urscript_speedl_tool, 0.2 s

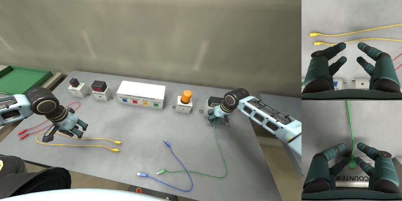R 377 591 346, 5 99 9, -98 4 18, 23, tips 19 -20 131, 19 19 131, -19 14 130, -19 -12 130. L -333 498 228, 0 100 0, -98 0 20, 24, tips 19 20 131, 19 -20 131, -19 -20 131, -19 20 131. Base. Head 12 50. Camera 638, 0 77 64, 100 0 0

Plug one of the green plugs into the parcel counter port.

speedl(in_tool([-0.013, -0.003, 0.000, 0.00, 0.00, 0.00]), a=5) # right
rq_move(203) # right
set_thumb([0.000, 0.000, 0.000]) # right
set_index([0.000, 0.000, 0.000]) # right
set_middle([0.000, 0.000, 0.000]) # right
set_ring([0.000, 0.000, 0.000]) # right
speedl(in_tool([0.002, 0.000, -0.001, 0.00, 0.00, 0.00]), a=5) # left
rq_move(201) # left
set_thumb([0.000, 0.000, 0.000]) # left
set_index([0.000, 0.000, 0.000]) # left
set_middle([0.000, 0.000, 0.000]) # left
set_ring([0.000, 0.000, 0.000]) # left
set_base([0.000, 0.000, 0.00])
set_head([0.00, 0.00])
